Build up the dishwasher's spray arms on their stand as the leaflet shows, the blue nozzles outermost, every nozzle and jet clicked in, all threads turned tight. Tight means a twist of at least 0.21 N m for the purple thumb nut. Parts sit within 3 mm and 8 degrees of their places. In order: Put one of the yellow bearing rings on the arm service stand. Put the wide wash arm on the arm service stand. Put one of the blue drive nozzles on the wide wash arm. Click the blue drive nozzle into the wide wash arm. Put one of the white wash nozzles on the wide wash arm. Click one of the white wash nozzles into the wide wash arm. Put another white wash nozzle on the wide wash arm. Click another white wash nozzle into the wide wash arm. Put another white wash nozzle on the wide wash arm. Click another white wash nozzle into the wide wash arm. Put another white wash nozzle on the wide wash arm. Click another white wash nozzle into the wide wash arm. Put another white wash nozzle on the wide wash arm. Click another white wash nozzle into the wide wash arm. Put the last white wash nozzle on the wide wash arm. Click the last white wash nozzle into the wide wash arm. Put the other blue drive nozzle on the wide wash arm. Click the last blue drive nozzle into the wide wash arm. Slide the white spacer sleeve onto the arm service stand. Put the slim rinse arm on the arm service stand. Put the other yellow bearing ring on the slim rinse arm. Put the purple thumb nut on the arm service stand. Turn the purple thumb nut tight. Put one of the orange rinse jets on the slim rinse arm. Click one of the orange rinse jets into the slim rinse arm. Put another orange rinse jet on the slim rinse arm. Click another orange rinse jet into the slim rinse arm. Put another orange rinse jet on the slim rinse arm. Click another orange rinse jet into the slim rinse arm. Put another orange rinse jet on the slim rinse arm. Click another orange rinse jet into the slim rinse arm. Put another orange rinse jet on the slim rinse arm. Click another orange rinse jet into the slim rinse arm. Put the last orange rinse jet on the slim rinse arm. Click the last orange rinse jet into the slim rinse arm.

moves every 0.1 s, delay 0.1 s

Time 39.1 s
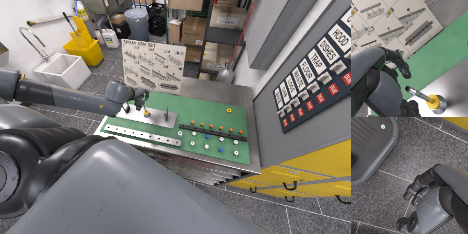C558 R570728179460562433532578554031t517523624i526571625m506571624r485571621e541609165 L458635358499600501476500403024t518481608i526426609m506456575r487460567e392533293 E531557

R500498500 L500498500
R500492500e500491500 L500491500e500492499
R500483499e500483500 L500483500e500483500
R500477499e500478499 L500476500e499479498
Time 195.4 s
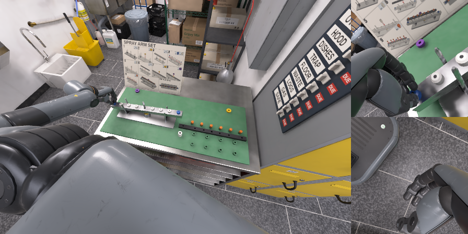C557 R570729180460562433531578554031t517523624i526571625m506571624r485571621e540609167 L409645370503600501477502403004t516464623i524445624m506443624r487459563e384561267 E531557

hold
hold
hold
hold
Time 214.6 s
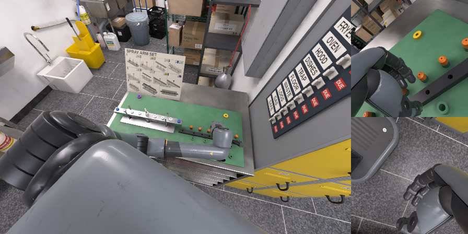C558 R570729179460562433532578554031t517523624i526571625m506571624r485571621e541609166 L561668325500600500476500403031t517477623i526429625m506429625r487460566e464616290 E531557

L498506500
L499505500
L499505500
L499505501
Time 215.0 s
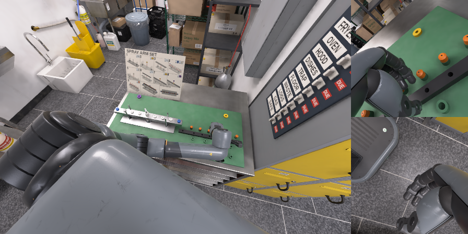C558 R570729179460562433532578554031t517523624i526571625m506571624r485571621e541609166 L560670325500600500477500403030t517476623i526430625m506430625r487460566e464616290 E531557

L499506501
L499506500
L500505500
L500505500
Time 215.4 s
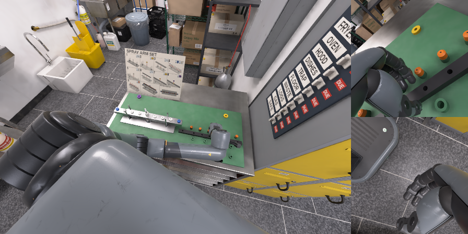C558 R570729179460562433532578554031t517523624i526571625m506571624r485571621e541609165 L560673325500600500477500403030t517477623i526430625m506430625r487460566e464617289 E531557

L500505500
L500506500
L500506500
L500504500
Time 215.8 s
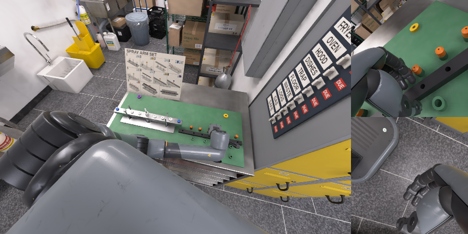C558 R570729179460562433532578554031t517523624i526571625m506571624r485571621e541609166 L560676326500600500477500403030t517477623i526430625m506430625r487460566e465617289 E531557

hold
hold
Li500501500
Lt500496500i499506500m500505500
hold
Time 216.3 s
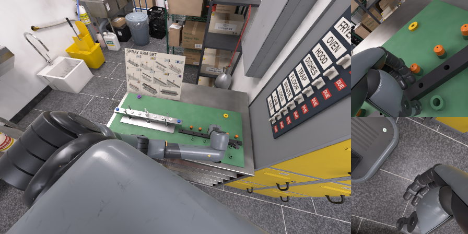C558 R570729179460562433532578554031t517523624i526571625m506571624r485571621e541609166 L560676326500600500477500403028t517476623i525431625m506431625r487460566e465617289 E531557

Lt500496500i499506500m500505500
Lt500496500i499506500m500505500
Li499506500m500505500
Lt500501500i500502499m500501500
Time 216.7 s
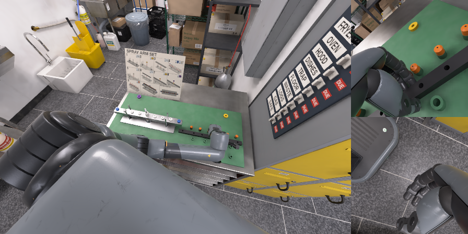C558 R570729179460562433532578554031t517523624i526571625m506571624r485571621e541609165 L560676326500600500477500403019t517473624i525438626m506437625r487460566e465617289 E531557

Lt501492498i500505498m500503498r500500499
Lt502483495i499508497m500506497r500500497
Lt502478493i499510497m500508496
Lr500500497
Li499512496m500509496r500500497
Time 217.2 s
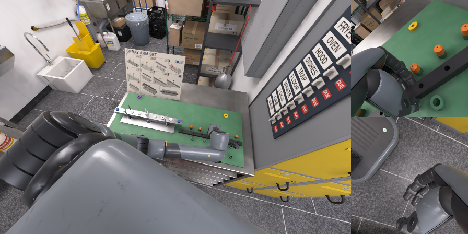C558 R570729179460562433532578554031t517523624i526571625m506571624r485571621e541609165 L560676326500600500477500403017t517471623i525438625m506438624r487460564e465617289 E531557

hold
Lr500500497
hold
Lr500499497
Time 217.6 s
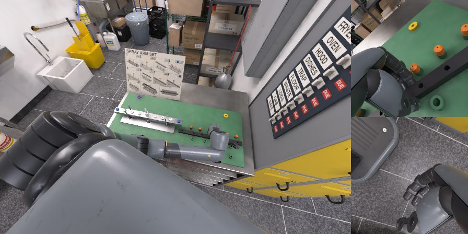C558 R570729179460562433532578554031t517523624i526571625m506571624r485571621e541609165 L560676326500600500477500403017t517471623i525438625m506438624r487460560e465617289 E531557

hold
L500499500
L500497500r500499498
L500494500
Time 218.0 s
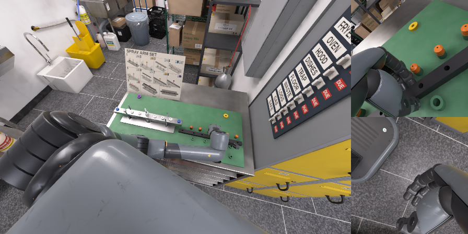C558 R570729179460562433532578554031t517523624i526571625m506571624r485571621e541609165 L560676326500600500477500403017t516471623i525438625m506438624r487458557e465617289 E531557

L500492500
L500488500
L500483500
L500483500
